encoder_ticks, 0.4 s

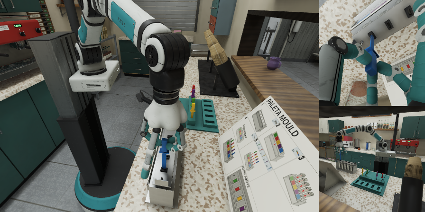R joints 56 44 65 -1 69 -44, 430 -567 233, 0 -3 -100, 98 -21 0, 13, tips 0 -14 132, 90 -29 145, 9 12 132, -8 12 132, -99 -32 140. Torso joints 792. Base. Camera 403 -874 561, 3 84 -54, 100 -4 0
2690,2553,2789,2034,2833,1546,13,0,-14,132,90,-29,145,9,12,132,-8,12,132,-99,-32,140,792,0,0,2048

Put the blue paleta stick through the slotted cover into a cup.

2689,2554,2804,2031,2812,1549,0,0,2,119,90,-29,145,0,-1,121,0,-1,120,-100,-32,140,792,0,0,2048
